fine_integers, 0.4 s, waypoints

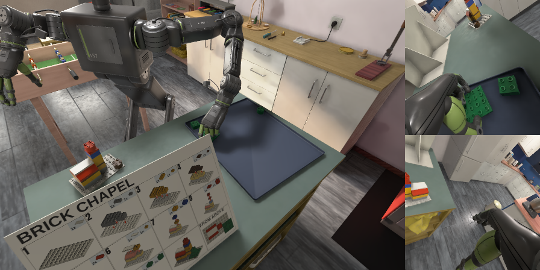R 378 -130 227, 0 0 -100, 100 0 0, 96, tips 15 -12 123, 21 106 124, 4 106 125, -13 107 122, -28 104 102. L 215 476 13, 0 1 -100, -90 44 1, 36, tips 15 -12 112, 15 -81 112, 6 -44 67, -10 -41 60, -21 -41 54. Base. Camera 859 588 626, -71 -16 -69, -22 98 1
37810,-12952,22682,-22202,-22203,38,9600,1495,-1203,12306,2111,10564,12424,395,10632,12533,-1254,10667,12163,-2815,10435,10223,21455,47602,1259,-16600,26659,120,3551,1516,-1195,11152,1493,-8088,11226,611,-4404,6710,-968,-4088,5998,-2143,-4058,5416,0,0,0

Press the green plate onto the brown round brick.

37769,-12952,22706,-22197,-22198,42,9600,1492,-1200,12307,2113,10562,12425,393,10631,12533,-1256,10666,12164,-2816,10434,10224,24842,46435,6410,-18383,25459,92,2041,1612,-3197,10706,1784,-6236,10678,611,-4451,6652,-969,-4183,5868,-2120,-4097,5325,-1,1,1
